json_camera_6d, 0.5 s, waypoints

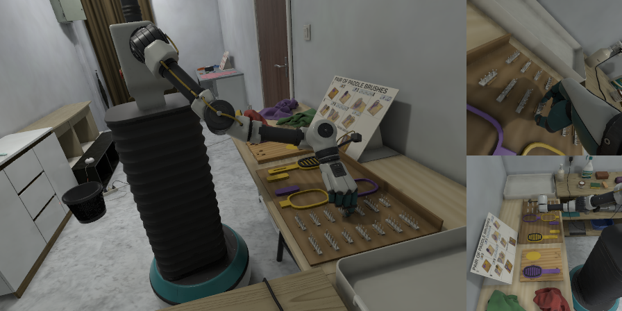R 317 150 745, 14 90 42, 18 40 -90, 16, tips 15 25 124, 15 69 125, 7 43 68, -10 40 60, -21 39 54. Base. Camera 525, -14 -89 -42
{"arm": {"position": [0.317, 0.150, 0.745], "rotation": [0.974, -0.201, 0.107, 0.181, 0.396, -0.900], "gripper": 0.016, "thumb": [0.015, 0.025, 0.124], "index": [0.015, 0.069, 0.125], "middle": [0.007, 0.043, 0.068], "ring": [-0.010, 0.040, 0.060], "little": [-0.021, 0.039, 0.054]}, "base": [0.000, 0.000, 0.000]}

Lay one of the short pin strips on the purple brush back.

{"arm": {"position": [0.314, 0.129, 0.737], "rotation": [0.972, -0.203, 0.115, 0.189, 0.396, -0.899], "gripper": 0.002, "thumb": [0.016, 0.039, 0.121], "index": [0.017, 0.055, 0.121], "middle": [0.007, 0.043, 0.064], "ring": [-0.010, 0.041, 0.057], "little": [-0.021, 0.041, 0.051]}, "base": [0.000, 0.000, 0.000]}
